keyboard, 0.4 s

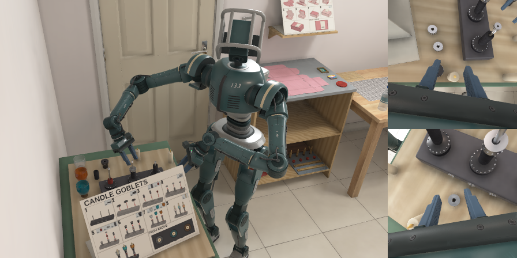R -265 1181 1462, 43 87 -25, -50 0 -87, 45. L -23 1129 1338, -60 79 -7, -14 -1 99, 45. Base. Camera 2115, 2 56 83, 100 -3 0

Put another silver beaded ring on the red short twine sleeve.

R> d1 f6 w5 q3
